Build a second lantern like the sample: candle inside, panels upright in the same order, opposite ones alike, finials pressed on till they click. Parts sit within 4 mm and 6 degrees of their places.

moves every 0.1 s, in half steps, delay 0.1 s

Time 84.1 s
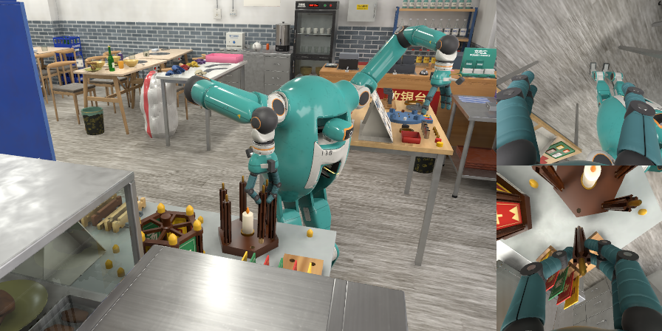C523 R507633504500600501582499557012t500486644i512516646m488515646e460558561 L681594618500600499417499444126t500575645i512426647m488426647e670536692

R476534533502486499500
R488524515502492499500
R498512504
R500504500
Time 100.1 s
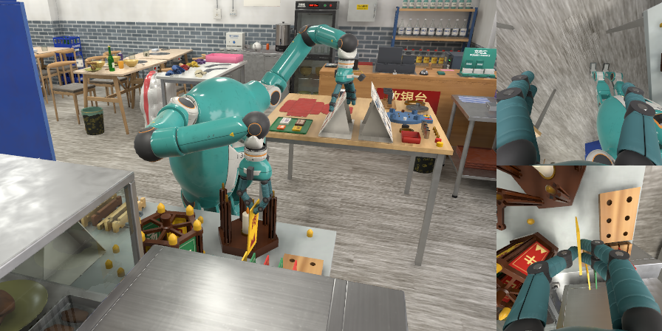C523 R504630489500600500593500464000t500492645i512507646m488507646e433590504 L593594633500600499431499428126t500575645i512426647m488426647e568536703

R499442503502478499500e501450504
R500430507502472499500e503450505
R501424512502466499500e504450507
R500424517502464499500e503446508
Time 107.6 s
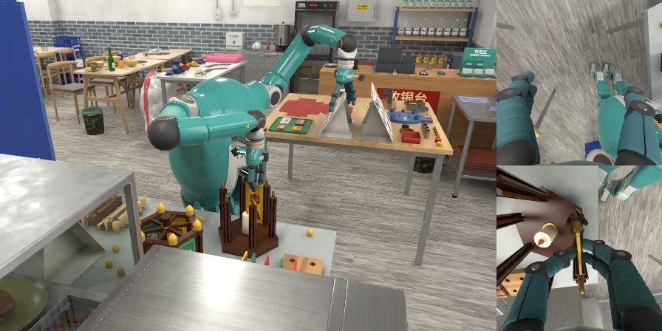C523 R506645550502600505534494594005t500489645i512510646m488510646e443583504 L593594633500600499431499428126t500575645i512426647m488426647e568536703

hold
hold
hold
R500490500
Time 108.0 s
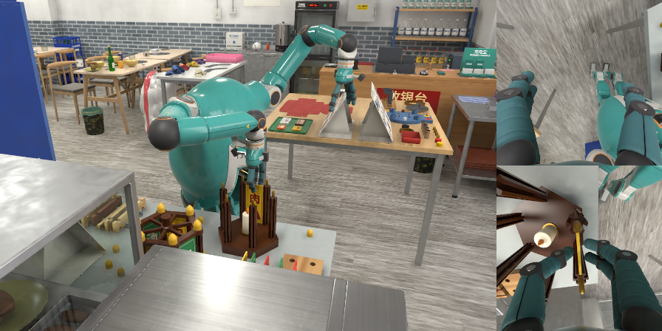C523 R506645550502600505534494594015t500483645i512515647m488515647e443583504 L593594633500600499431499428126t500575645i512426647m488426647e568536703

R500474500
R499458496
R499450488
R493450468
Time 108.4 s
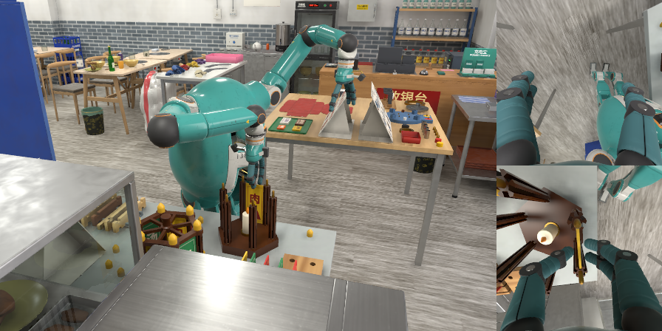C523 R506638549503600505534494594015t500483645i512515647m488516647e441579505 L593594633500600499431499428126t500575645i512426647m488426647e568536703

R487452439
R483462415
R482472401e436484509
R481484397
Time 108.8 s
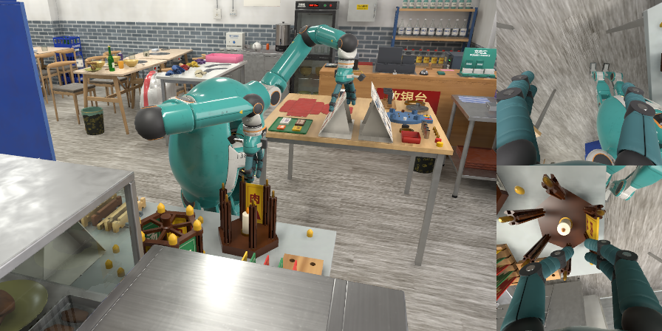C523 R503629535503600506534494594015t500483645i512516647m488516647e429575506 L593594633500600499431499428126t500575645i512426647m488426647e568536703

R484494395
R488506392
R489508391
R490512393
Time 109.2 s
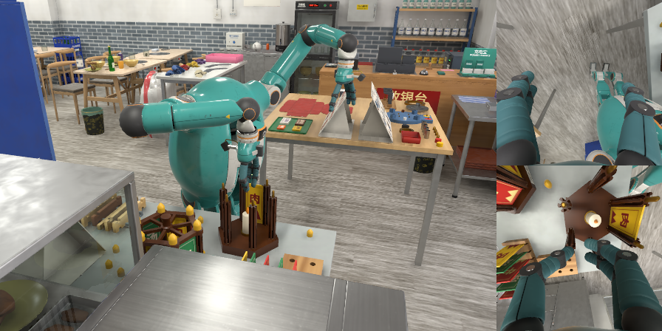C523 R499628511502600506534493594015t500483645i512516647m488516647e423576507 L593594633500600499431499428126t500575645i512426647m488426647e567536703

R492516395
R493518396
R493520396e514508495
R493522396
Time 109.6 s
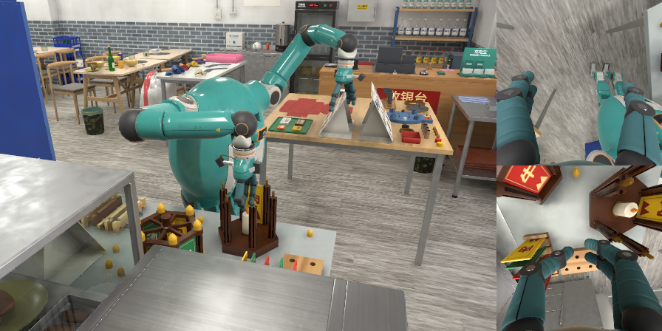C523 R497631488502600506534493594015t500483645i512516647m488516647e424578506 L593594633500600499431499428126t500575645i512426647m488426647e568536703

R493520394
R494518398
R494518410
R497514427
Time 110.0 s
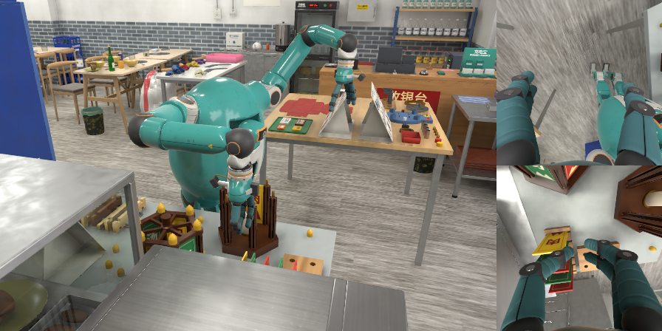C523 R494635466502600506534493594015t500483645i512516647m488516647e433583505 L593594633500600499431499428126t500575645i512426647m488426647e568536703

R500510450
R501506470
R501502487
R501500497499500498500
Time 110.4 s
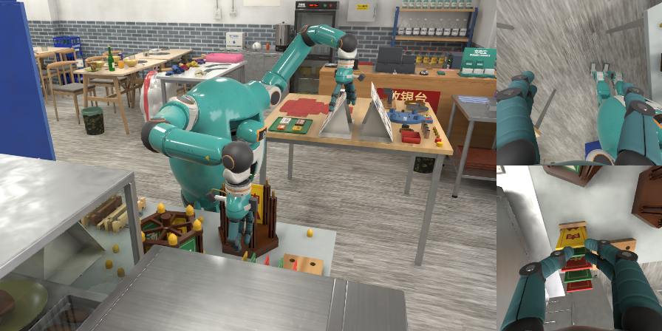C523 R494637456502600506534494594015t500483645i512516647m488516647e439584504 L593594633500600499431499428126t500575645i512426647m488426647e568536703

hold
hold
B505500502
B517501509
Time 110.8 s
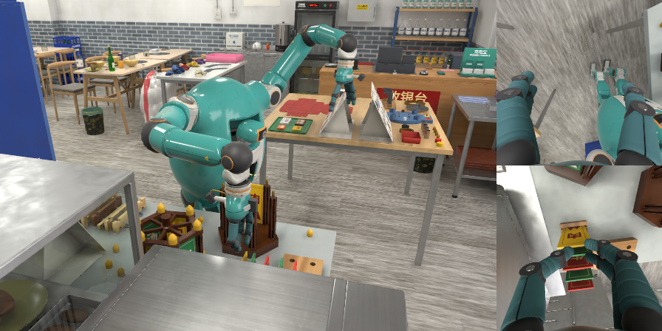C523 R494637456503600506534494594015t500483645i512516647m488516647e439584504 L593594633500600499431499428126t500575645i512426647m488426647e568536703

B533502518
B544503524
B547504525
B541503522
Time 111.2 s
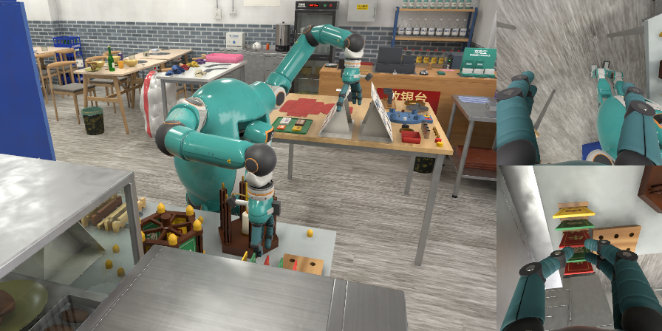C523 R516638447503600506528494596015t500483645i512516647m488516647e460584491 L605594630500600499435499424126t500575645i512426647m488426647e577536698

B526502515
hold
hold
hold
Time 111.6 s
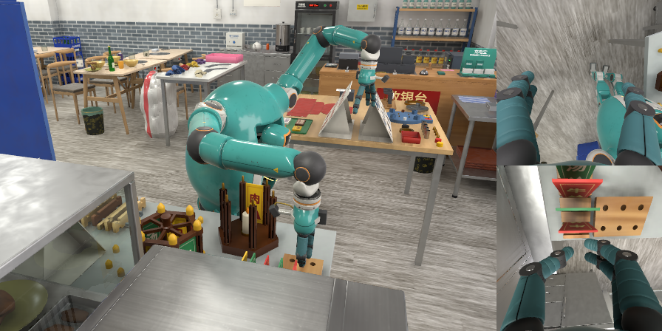C523 R530638443502600506525494597015t500483645i512516647m488516647e470584486 L613594628499600499438499422126t500575645i512426647m488426647e580536696

hold
hold
hold
hold
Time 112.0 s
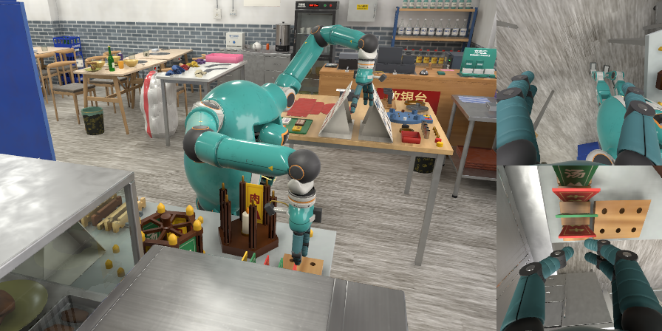C523 R529638443502600506525494597015t500483645i512516647m488516647e469584486 L612594629500600499437499422126t500575645i512426647m488426647e580536696

hold
hold
hold
R500500500500506500500
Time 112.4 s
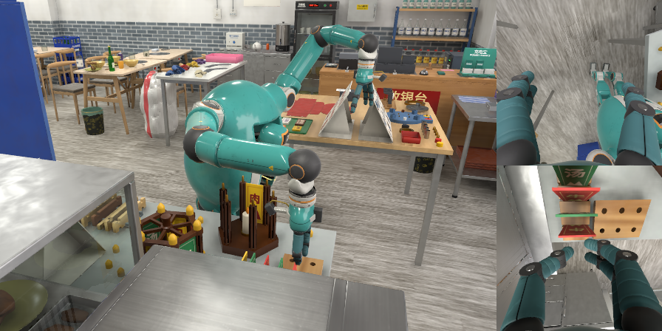C523 R529637443502600506525494597015t500483645i512516647m488516647e469584486 L612594629500600499437499422126t500575645i512426647m488426647e580536696

R500498500500512500500
R498498501500520500500
R498500501498526501500
R498502501499530503500
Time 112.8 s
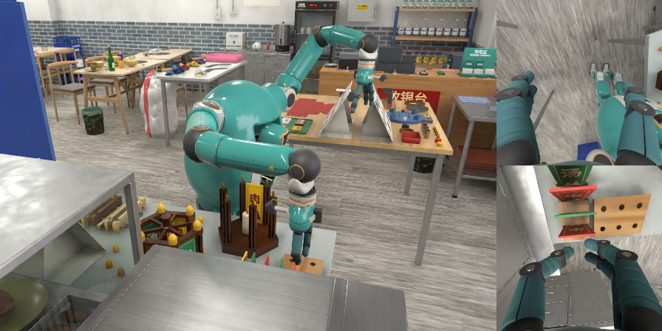C523 R529637443503600505536494593015t500483645i512516647m488516647e468584486 L612594629500600499437499422126t500575645i512426647m488426647e580536696

R497500502499534503500
R497500502498534501500
R496500501500534500500
R496500501501536502500
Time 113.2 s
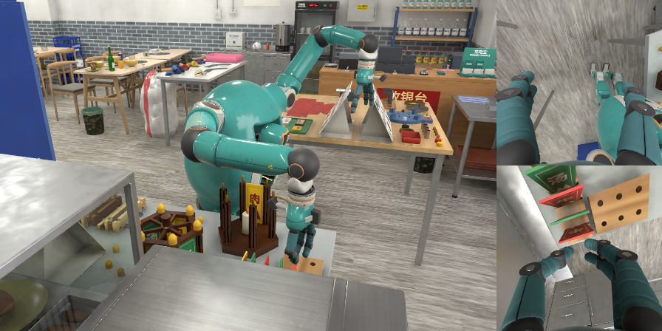C523 R528637444503600504558495581015t500483645i512516647m488516647e467584486 L612594629500600499437499422126t500575645i512426647m488426647e580536696

R498500501499536503500
R498500501499534503500
R498502501498534501500
R498502501498534501500
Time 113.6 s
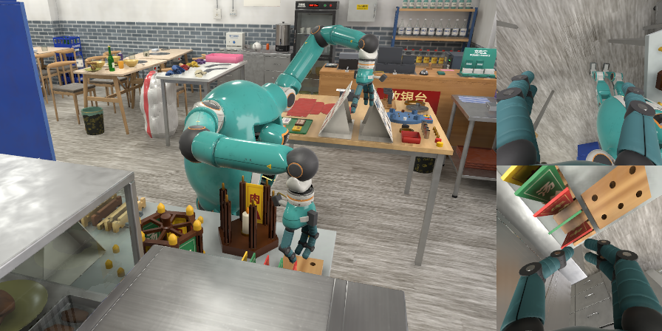C523 R528637444502600503577496563015t500483645i512516647m488516647e466584486 L612594629500600499437499422126t500575645i512426647m488426647e580536696

R498502501501534502500e498492501
R500502500501536502500
R500500500498536501500
R500502500498534501500
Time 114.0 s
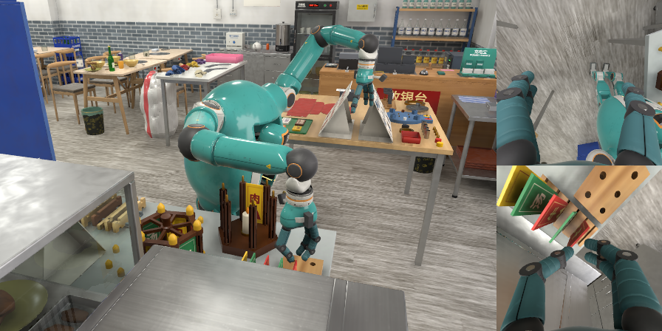C523 R528638444502600502591497540015t500483645i512516647m488516647e465583486 L612594629500600499437499422126t500575645i512426647m488426647e580536696

R498502501498534501500
R498502501499534503500
R500502500499534503500
R500504500500534500500
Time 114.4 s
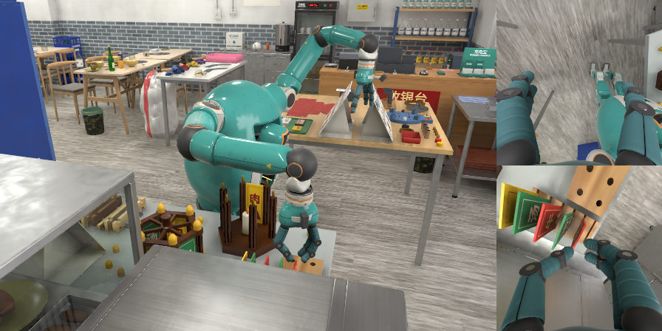C523 R527638444501600501599499515015t500483645i512516647m488516647e465583486 L612594629500600499437499422126t500575645i512426647m488426647e580536696

R500504500500536500500
R500504500498536501500
R501504502499534503500
R500504500499530503500
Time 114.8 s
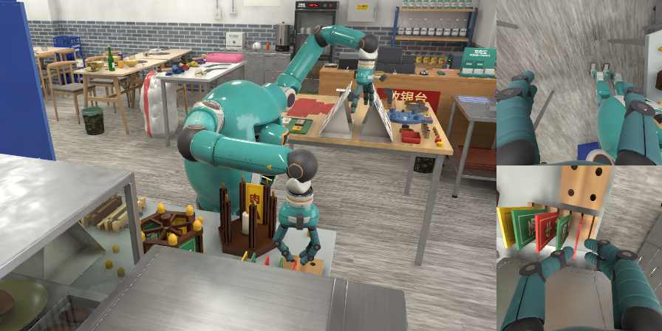C523 R528639444501600500599499489015t500483645i512516647m488516647e465584486 L612594629500600499437499422126t500575645i512426647m488426647e580536696

R500504500500524500500
R500508500500518500500
R498510501500512500500
hold
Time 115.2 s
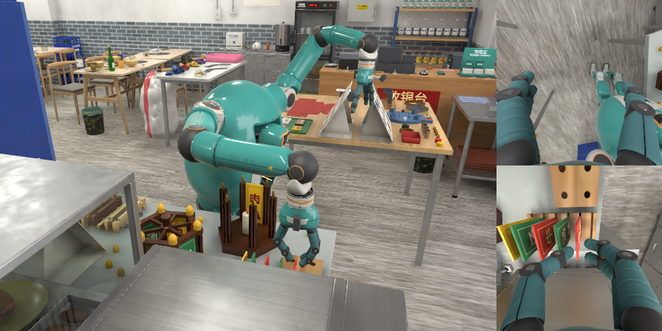C523 R528640444500600500596500472015t500483645i512516647m488516647e465584486 L612594629500600499437499422126t500575645i512426647m488426647e580536696

hold
hold
R501510497
R499520496
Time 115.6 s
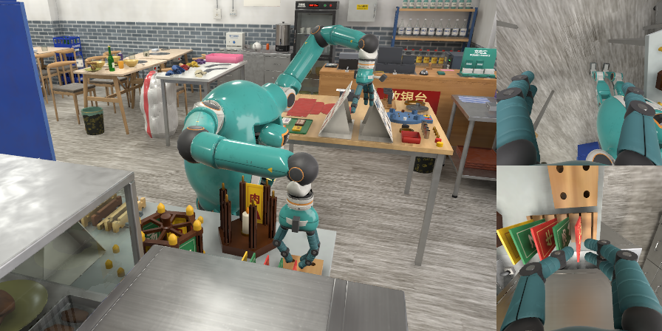C523 R527642444500600500596500471015t500483645i512516647m488516647e465585486 L612594629500600499437499422126t500575645i512426647m488426647e580536696

R499524496
R502520499
R504520499
R506518498
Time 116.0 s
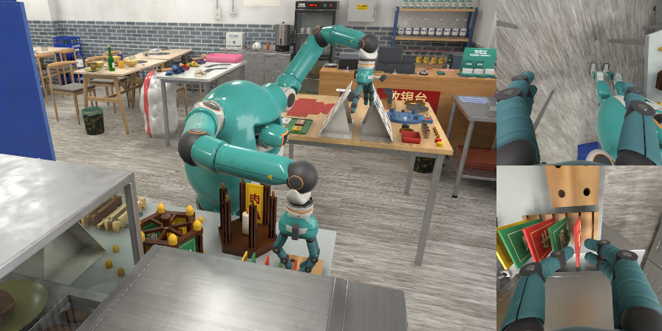C523 R528646444500600500596500471015t500483645i512516647m488516647e466587486 L612594629500600499437499422126t500575645i512426647m488426647e580536696

R506518498
R504516499e506500501
hold
R500502500
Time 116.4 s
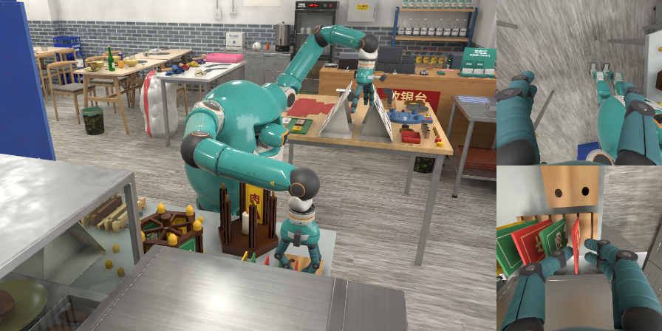C523 R529649443500600500596500471015t500483645i512516647m488516647e467587486 L612594629500600499437499422126t500575645i512426647m488426647e580536696

hold
R500500500
hold
hold
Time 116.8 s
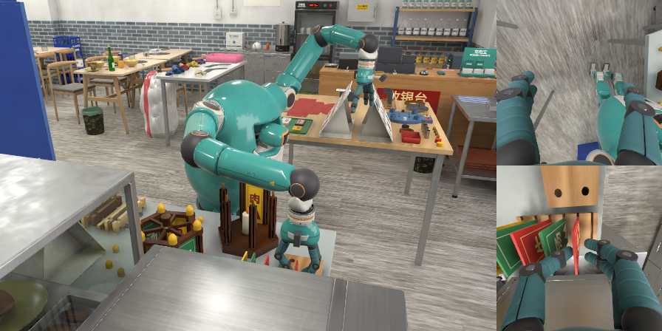C523 R529650443500600500596500471015t500483645i512516647m488516647e467587486 L612594629500600499437499422126t500575645i512426647m488426647e580536696

hold
R499498498
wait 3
Rt500504501i500495500m500495500
hold
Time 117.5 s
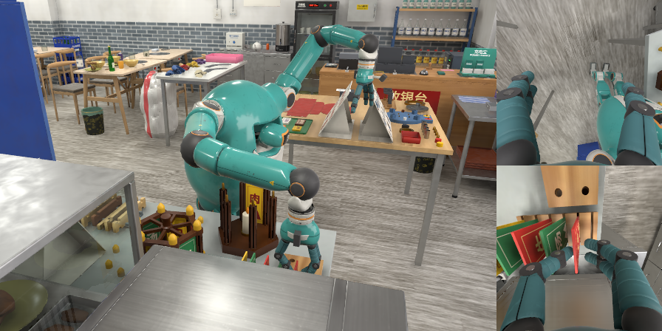C523 R529649443500600500596500471014t500484645i512515647m488515647e467587486 L612594629500600499437499422126t500575645i512426647m488426647e580536696

Rt500504500i500495500m500495500
Rt500506500i500495500m500495500
Rt500506500i500495500m500495500
Rt500505500i500495500m500495500
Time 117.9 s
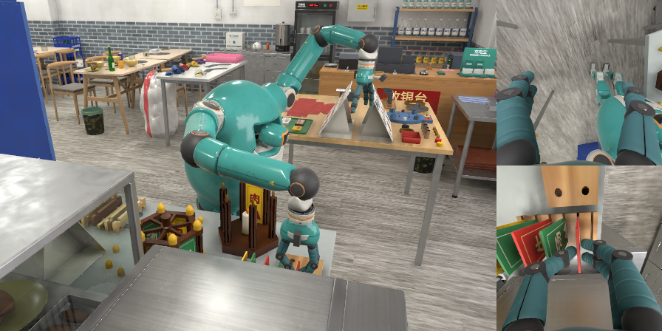C523 R529649443500600500596500471002t500490646i512509647m488509647e467587486 L612594629500600499437499422126t500575645i512426647m488426647e580536696

Rt500501499i500498499m500499499
Rt500513493i500490495m500490495
Rt500525485i500481490m500481490
Rt500532478i500475485m500475485
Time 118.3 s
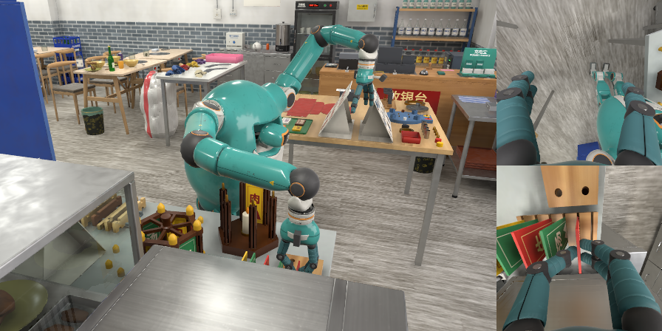C523 R529649443500600500596500471000t500492645i512507646m488507646e467587486 L612594629500600499437499422126t500575645i512426647m488426647e580536696

R501492502m500476486
R500478500t500530480
R500462500
R498454501
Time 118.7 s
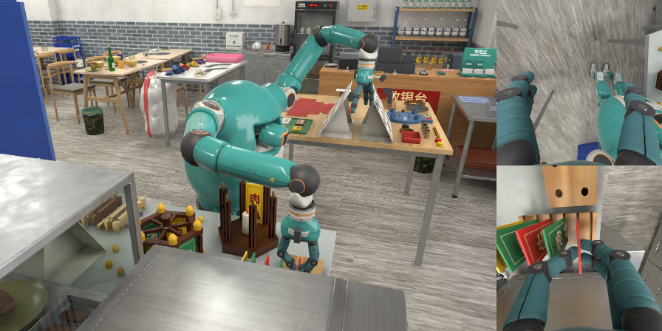C523 R529645443500600500596500471000t500493644i512507646m488507646e467586486 L612594629500600499437499422126t500575645i512426647m488426647e580536696

R503450515
R509450538
R509454559
R505460576
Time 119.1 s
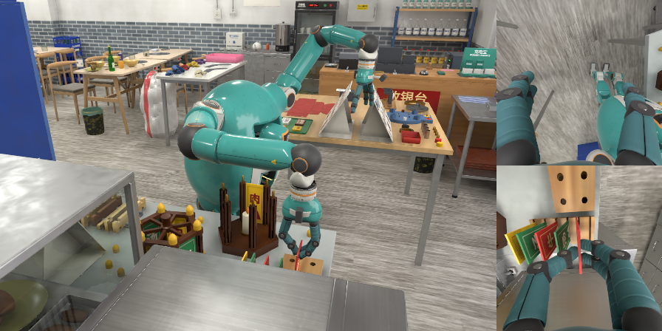C523 R530634451501600500596499471000t500493644i512507646m488507646e464581486 L612594629500600499437499422126t500575645i512426647m488426647e580536696

R494470584501500502500
R475480584e448476506
R461490575
R456498564
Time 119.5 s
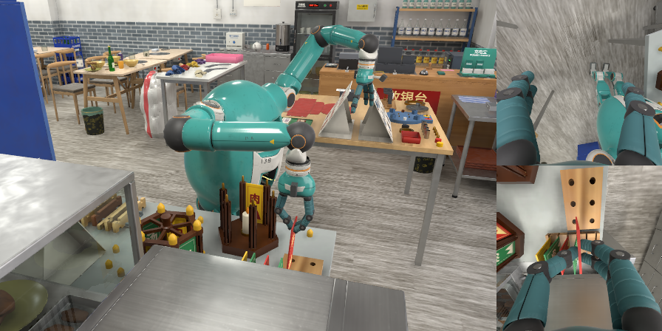C523 R526630468500600499596500471000t500493644i512507646m488507646e454576488 L612594629500600499437499422126t500575645i512426647m488426647e580537696

R461502546
R471504532
R483502518
hold
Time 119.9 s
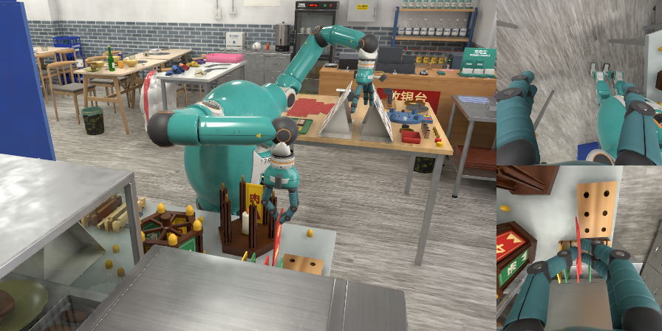C523 R519630476500600500596500471000t500493644i512507646m488507646e446575490 L612594629500600499437499422126t500575645i512426647m488426647e580537696

R499500503
hold
R500500500
B495501498
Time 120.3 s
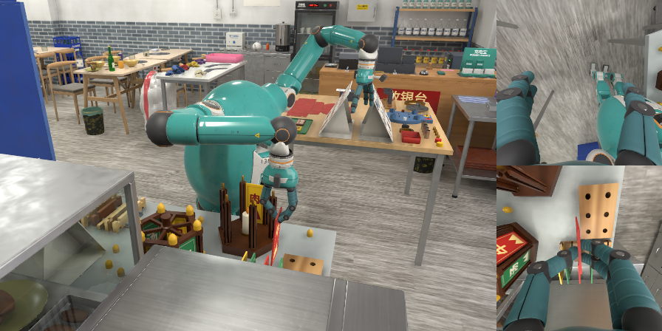C523 R519630477500600500596500471000t500493644i512507646m488507646e446575490 L612594629500600499437499422126t500575645i512426647m488426647e580537696

B483502491
B468504482
B456506476
B451507474
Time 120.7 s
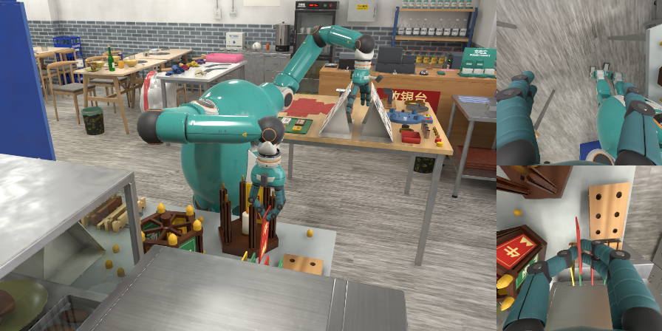C523 R504630484500600501594501467000t500493644i512507646m488507646e431575501 L604594632500600500434499425126t500575645i512426647m488426647e575536701

B455507476
B467505482
B483502490
hold
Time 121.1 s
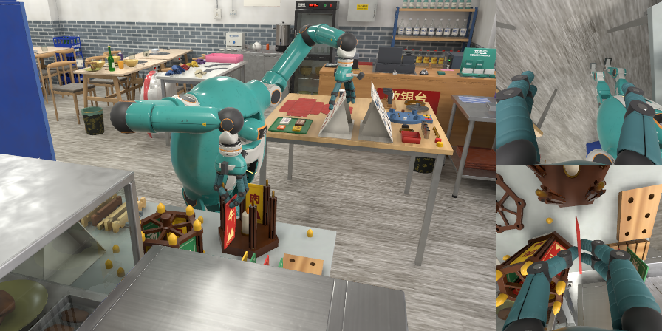C523 R486630496500600500592500461000t500493644i512507646m488507646e414575516 L593594638500600499430499429126t500575645i512426647m488426647e569536708

hold
hold
hold
hold
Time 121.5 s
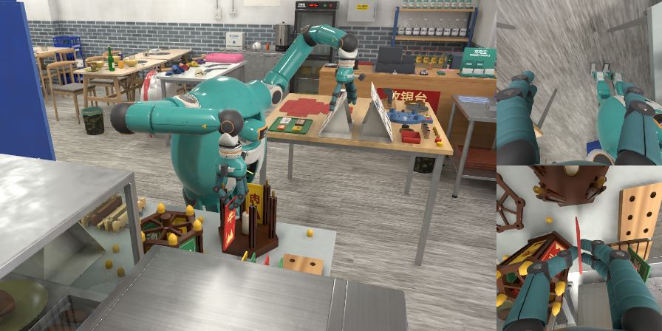C523 R487630495500600500592500461000t500493644i512507646m488507646e415575515 L595594637500600499430499429126t500575645i512426647m488426647e570537707

hold
hold
hold
hold
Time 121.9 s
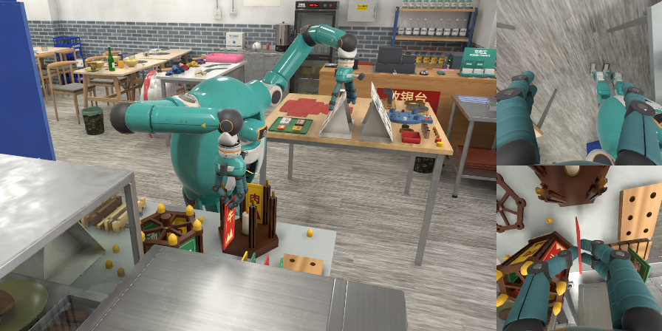C523 R487630495500600500592500461000t500493644i512507646m488507646e415575515 L594594637500600499430499429126t500575645i512426647m488426647e570537707

R498484501500498500500
R500466500500494500500
R501448502499488498500
R500432507501484497500
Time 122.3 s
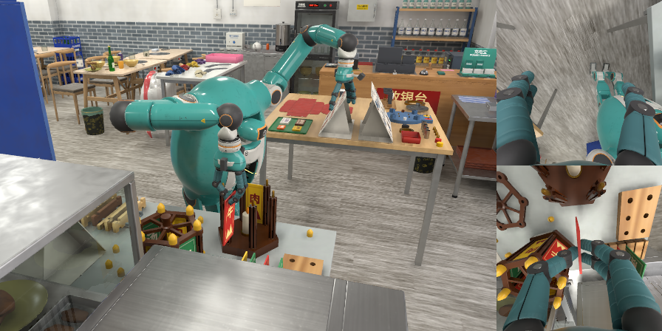C523 R487624495500600500594500466000t500493644i512507646m488507646e415573516 L594594637500600499430499429126t500575645i512426647m488426647e569537707

R498418516502480499500
R496412522502478499500
R496414537501476497500
R493422551501474497500
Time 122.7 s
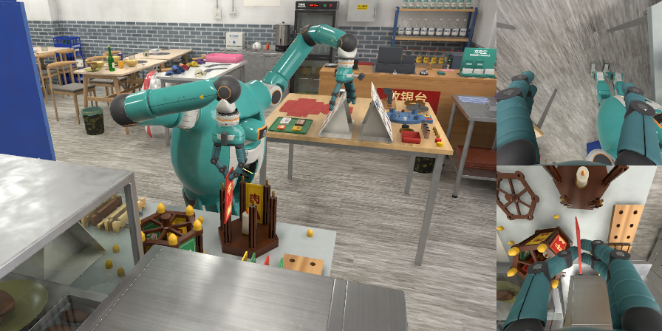C523 R486605501502600501598498482000t500493644i512507646m488507646e415569517 L594594637500600499430499429126t500575645i512426647m488426647e569536707

R489438566502472499500
R485456578502474499500
R483478586501476497500
R483500586501476497500e474488515
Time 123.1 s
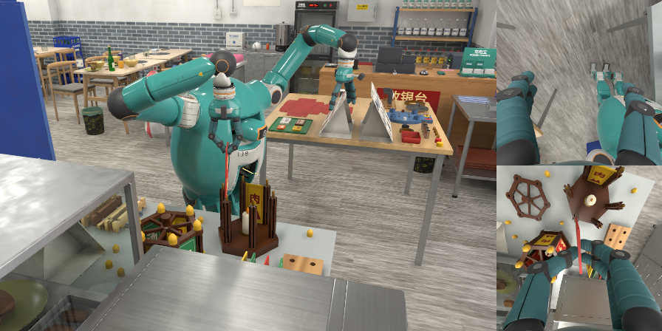C523 R483595517504600501600496501000t500493644i512507646m488507646e412565519 L594594637500600499430499429126t500575645i512426647m488426647e570536707

R485524571502476499500e471492517
R489540548503480498500e476500511
R495542525504486499500
R498528508502492499500
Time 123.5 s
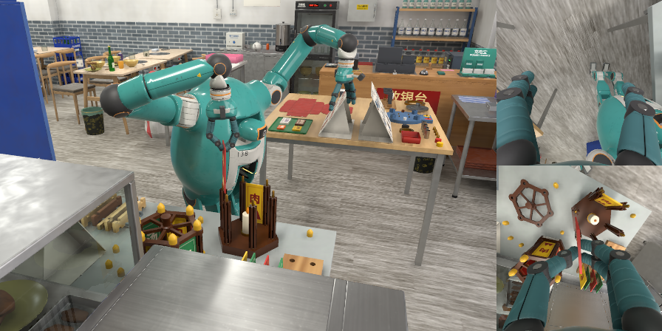C523 R481602528505600503599495516000t500493644i512507646m488507646e407565522 L594594637500600499430499429126t500575645i512426647m488426647e570537707

R499518503
hold
hold
hold
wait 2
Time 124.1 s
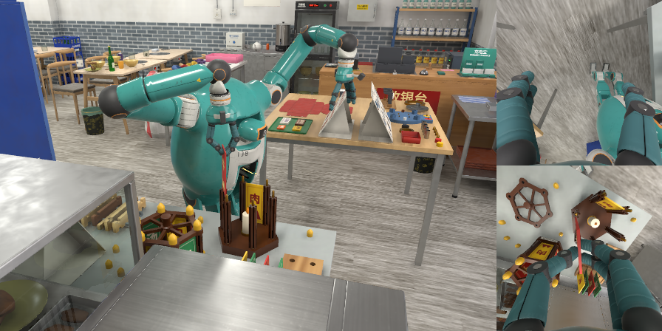C523 R481604529505600503598495518000t500493644i512507646m488507646e406565522 L594594637500600499430499429126t500575645i512426647m488426647e570537707

R501502497
hold
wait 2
R499500503499498498500
R499500506498498497500
